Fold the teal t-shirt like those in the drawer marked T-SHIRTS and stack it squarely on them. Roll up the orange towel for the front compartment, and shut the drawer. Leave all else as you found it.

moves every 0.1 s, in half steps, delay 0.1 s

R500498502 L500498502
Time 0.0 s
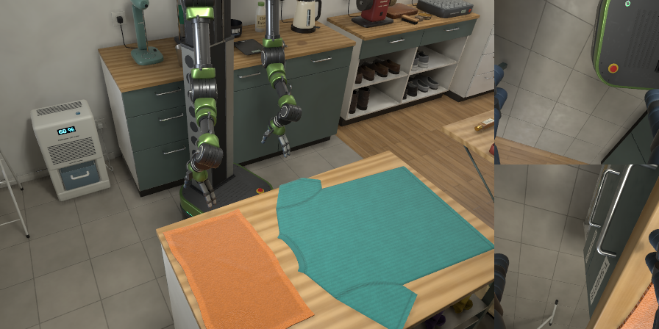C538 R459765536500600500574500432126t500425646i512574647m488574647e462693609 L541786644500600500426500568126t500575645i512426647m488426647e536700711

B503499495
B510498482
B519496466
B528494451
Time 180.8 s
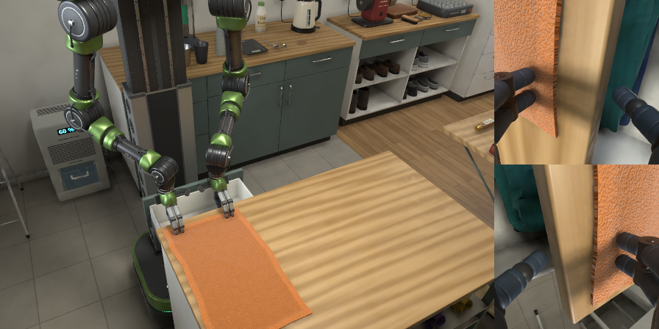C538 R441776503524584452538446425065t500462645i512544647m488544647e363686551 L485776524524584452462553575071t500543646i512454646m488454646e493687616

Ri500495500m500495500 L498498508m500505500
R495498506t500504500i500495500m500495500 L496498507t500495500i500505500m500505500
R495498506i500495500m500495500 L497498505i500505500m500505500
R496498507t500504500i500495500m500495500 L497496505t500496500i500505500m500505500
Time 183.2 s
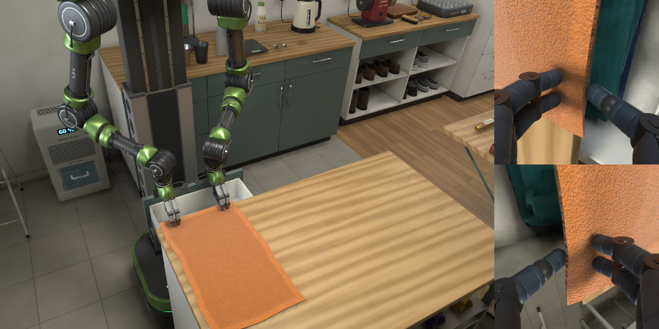C538 R438772508524585452538447424021t500483645i512521647m488521647e357684551 L482773530524585452462553576021t500517645i512479647m488479647e496685621

R498492504t500506500i500494500m500494500 L497492505t500494500m500506500
R499492502i500495500m500495500 L498492504i500505500m500505500
Rt500505500i500495500m500495500 L498494504t500495500i500505500m500505500
R500496500t500505500i500494500m500494500 L499496502t500494500i500505500m500506500
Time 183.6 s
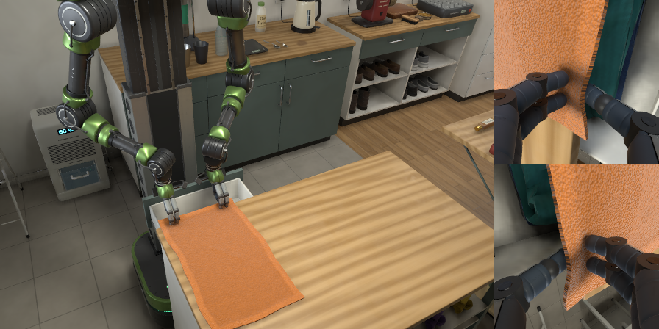C538 R438771508524585453538447424009t500489646i512516647m488515647e356684551 L482772530524585452462553576010t500511646i512485647m488484647e497685621

Rt500505500i500494500m500494500 Lt500494500i500505500m500506500
Rt500505500i500494500m500494500 Lt500494500i500506500m500506500
Rt500506499i500493499m500493499 Lt500494499m500507499
Rt500504499i500492499m500492499 Lt500496499i500507499m500508499
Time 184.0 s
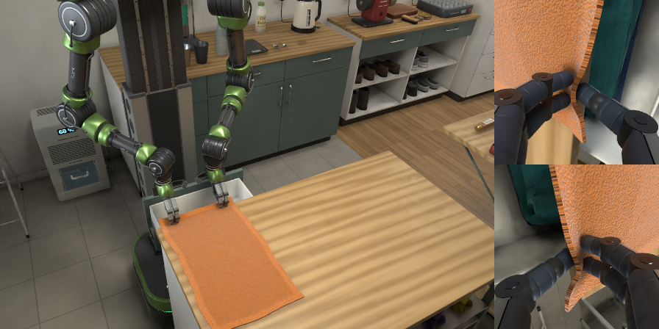C538 R438771508524585453538447424002t500493646i512512648m488511648e356684551 L482771531524585452462553576002t500507647i512488647m488488648e497685622

Rt500502499i500496499m500494499 Lt500497498i500508498m500503498
R499500502t500516492i500486494m500487494 L500500500t500494497i500505498m500506497
R500490500504500502500t500528483i500477488m500478488 L501488498504500502500t500481490i500514494m500516493
R502476496507500504500t500535475i500470483m500471483 L503476495507500504500t500470482i500522488m500525488
R505466491511500505500t500534476m500472484 L505466491511500505500t500465476i500528485m500529485
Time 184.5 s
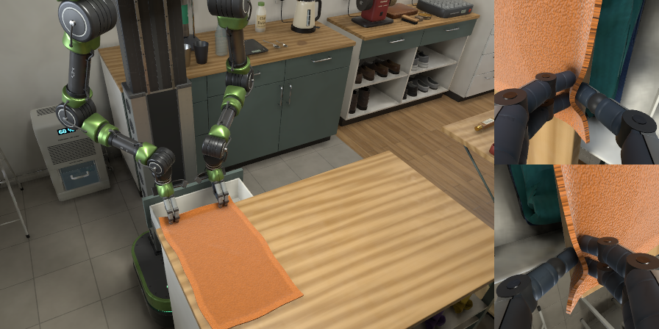C538 R438770508524585453538448424000t500495646i512510648m488508647e356684551 L482770530523585453462552576000t500506646i512491647m488490647e497685622

R506462488511500505500t500532478 L506464488511500505500t500467477i500527485m500528485
R509464482514500507500 L509464482515500506500
R512466477518500509500 L512464477519500507500
R515470472520500510500 L516468470520500510500
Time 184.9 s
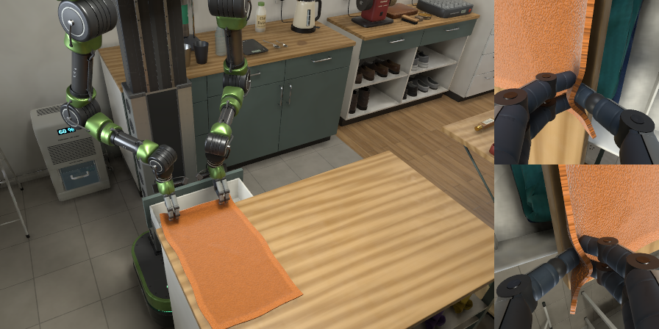C538 R439764506521589460540455420000t500496645i512510647m488508647e359685553 L483764528520589459460545580000t500503645i512491647m488492647e494685620

R517474466521500511500 L517476466521500511500
R518484464521500511500 L519484463520500510500
R519492463519500512500 L520492461520498508500
R518498460519500512500 L520498461520498508500
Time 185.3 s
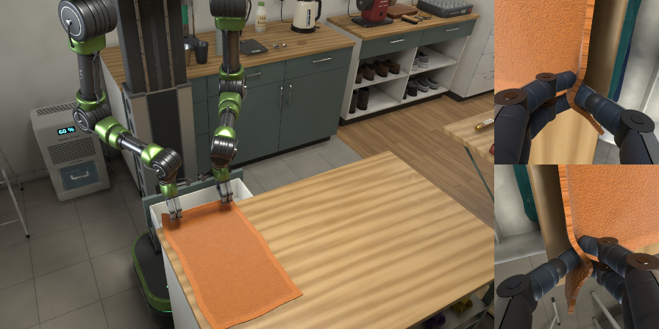C538 R442760501515594471542467416000t500496645i512509647m488508647e369688552 L485760523515594470458533584000t500503645i512491647m488492647e489688611

R519502463517500511500 L519502463519500507500
R518508464516500508500 L518508464516500508500
R516514468512500506500 L516514468512500506500
R513520471509500505500 L515520472509500505500
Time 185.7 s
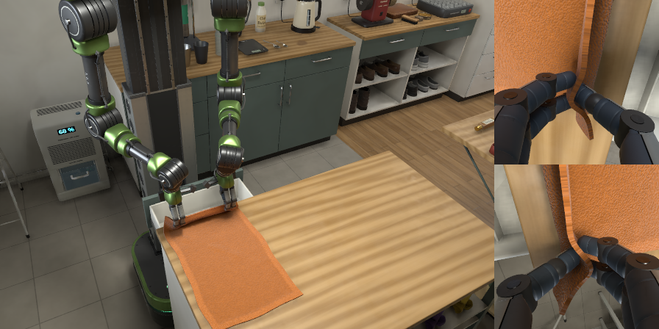C538 R445761495510598480544478413000t500496645i512509647m488508647e380690546 L489761517510598480456522587000t500503645i512491647m488492647e487690599

R512522477507500504500 L512522477507500504500
R508522484505500503500 L508522484505500503500
R505520489504500502500 L505520489
R504518493504500502500 L504516493502500501500
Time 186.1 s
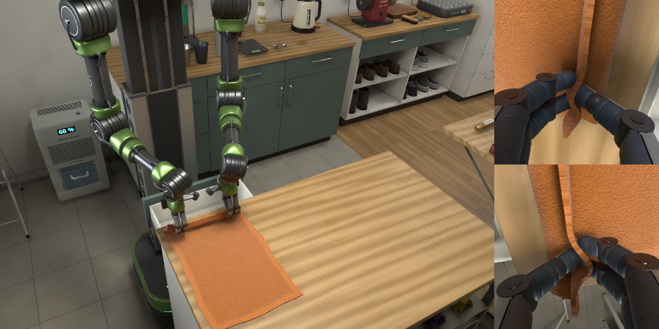C538 R447765491508598485545483412000t500496645i512509647m488508647e386691541 L490765513508599485456517588000t500503645i512491647m488492647e488691591

R503514495 L502514496502500501500
R501510498i500472485 L501510498
hold
hold
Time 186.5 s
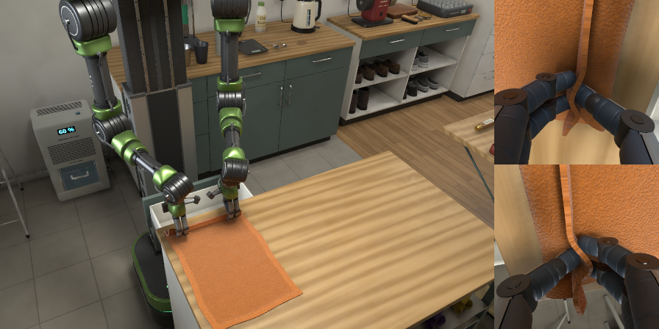C538 R447767490507599486545484412000t500496645i512509647m488507647e388691539 L491767512507599486455516588000t500503645i512491647m488492647e488691589

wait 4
L500498504
hold
hold
hold
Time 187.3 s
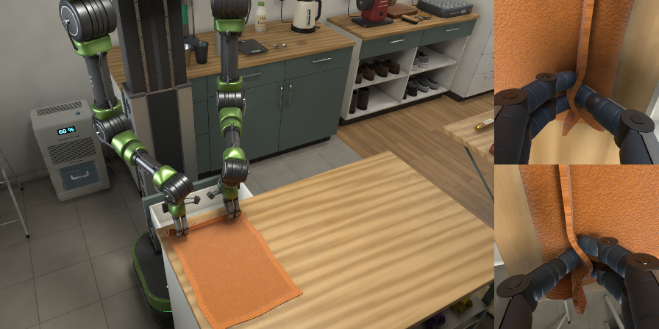C538 R447768490507599486545484412000t500496645i512509647m488507647e389691539 L491767512507599486455516588000t500503645i512491647m488492647e488691589

hold
R502498496495500497500t500529481i500475486m500476487 L503500495495500497500t500472481i500524487m500523487
R505498489489500495500t500516490i500484492m500486493 L506498488489500495500t500485490i500515493m500514493
R505496489482500491500t500494499i500502498m500504499 L506496488482500491500t500508499i500497499m500496499
R504496493479500489500t500494501i500500499m500502500 L505494491479500489500t500507501i500499500m500499500
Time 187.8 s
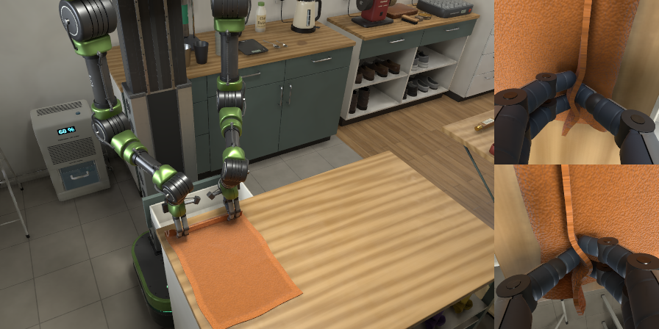C538 R448767489509598482544480413000t500495645i512509647m488508647e388691539 L492767511509598482456520587000t500504645i512492647m488492646e488691589

R502494496475500487500t500484501i500510500m500512500 L502494496475500487500t500516501i500489500m500489500
R502494496473500486500t500489501i500506501m500507500 L501494498473500486500t500510501i500493500m500494501
R502494496473500486500t500485500i500512501m500512500 L502494496473500486500t500513500i500488500m500488500
R503494495475500487500t500497500i500503500m500503500 L503494495475500487500t500503500i500497500m500496500
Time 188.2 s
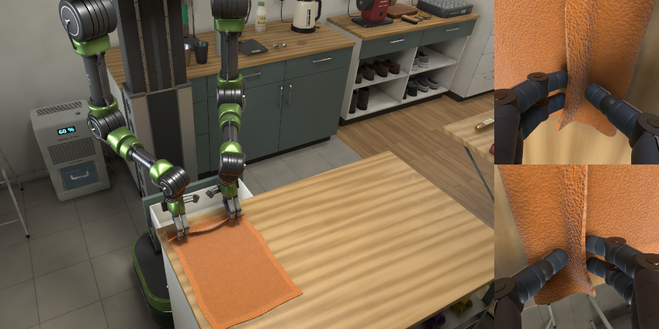C538 R449767487516594469542465416017t500482645i512516647m488516646e383691543 L492767510516594469458535584016t500517645i512484646m488485646e487691596

R504494493479500489500t500492500i500509500m500508500 L504494493479500489500t500508500i500492500m500491500
R504494493482500491500t500496500i500505500m500504500 L504494493482500491500t500504500i500496500m500496500
R504494493486500493500t500491500i500508500m500508500 L504494493488500494500t500508500i500492500m500492500
R504496493491500495500t500494500i500504500m500504500 L504494493491500495500t500503500i500496500m500496500
